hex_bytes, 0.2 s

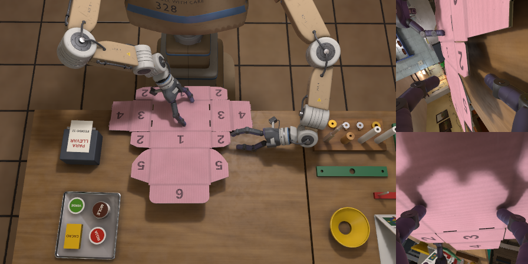R -34 1280 494, 46 81 -37, 26 27 93, 95, tips 0 -57 146, 0 55 146. L 144 1242 368, -95 32 0, 31 90 -31, 60, tips 0 38 146, 0 -38 147. Base. Camera 2103, 0 95 31, 100 0 0

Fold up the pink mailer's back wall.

8008008008008008003EA80080080080080E8017E57CA8A7800800800866800800800800800800800800800
